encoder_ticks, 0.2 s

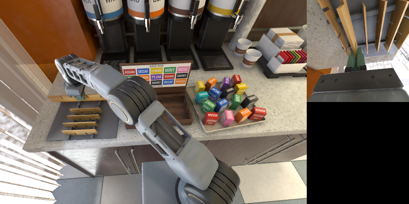R joints -47 53 53 7 67 -44, 474 474 107, 1 17 -99, -100 2 0, 3. Torso joints 496. Base. Head -4 53. Camera 14 161 646, 60 -4 -80, -7 -100 0
1514,2649,2652,2128,2808,1545,3,496,0,0,2048,2001,2651

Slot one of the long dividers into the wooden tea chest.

1507,2621,2662,2127,2827,1554,0,496,0,0,2048,2001,2651
